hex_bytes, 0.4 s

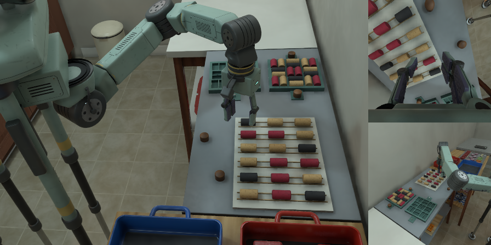R 81 666 759, -1 100 0, -83 -1 55, 54. Base. Camera 795, -7 66 74, 99 11 0

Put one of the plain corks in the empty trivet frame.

3D664198D8057E643A8CF800800800
